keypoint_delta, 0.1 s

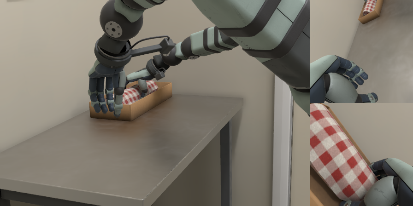R -90 348 1441, -24 97 9, -92 -26 30, 51, tips 16 8 104, 17 72 105, 3 70 106, -11 70 102. L -90 222 850, 0 100 1, 47 1 -88, 26, tips 12 -19 104, 18 -58 105, 4 -58 105, -11 -59 102. Base. Camera 372, -1 24 97, 100 4 0

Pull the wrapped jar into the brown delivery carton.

R500501500517505494483496506t496488501i501511500m500514499r500514500 L500500500t501500500i500499500m500500500r500500500 B500500500
